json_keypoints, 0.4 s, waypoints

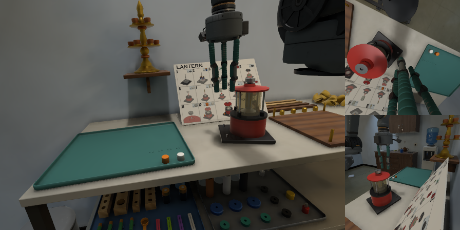R 425 -213 196, -3 -2 -100, -30 95 -1, 37. Base. Camera 254 328 286, 55 -78 -30, -83 -55 -7
{"arm": {"points": [428.5, -210.4, 315.5, 433.5, -240.3, 196.0, 416.6, -186.1, 195.2]}, "base": [0.0, 0.0, 0.000]}

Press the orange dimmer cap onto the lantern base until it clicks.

{"arm": {"points": [501.5, -91.9, 244.7, 499.0, -125.8, 126.2, 487.8, -70.3, 124.1]}}
